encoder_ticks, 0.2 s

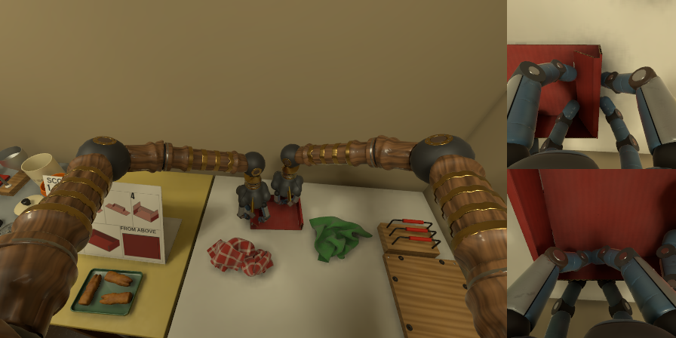R joints 21 82 -119 77 85 -57 12, 751 -81 21, 7 0 -100, 67 74 5, 1, tips 0 -9 177, 10 0 177, -1 12 177, -11 2 178. L joints 25 77 -112 88 76 -68 26, 672 49 29, 0 0 -100, -74 67 0, 50, tips 0 28 179, 42 0 179, 1 -41 179, -30 0 179. Torso joints 478. Base. Camera 117 6 863, 69 5 -72, 8 -100 0
2284,2984,689,2922,3010,1396,2190,1,0,-9,177,10,0,177,-1,12,177,-11,2,178,2329,2921,773,3047,2914,1277,2349,50,0,28,179,42,0,179,1,-41,179,-30,0,179,478,0,0,2048

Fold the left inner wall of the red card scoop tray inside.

2283,2978,686,2915,3008,1400,2187,0,0,20,155,-31,0,143,0,-28,144,31,0,142,2328,2921,773,3045,2914,1277,2349,49,0,28,179,40,1,178,0,-41,179,-24,0,179,477,0,0,2048
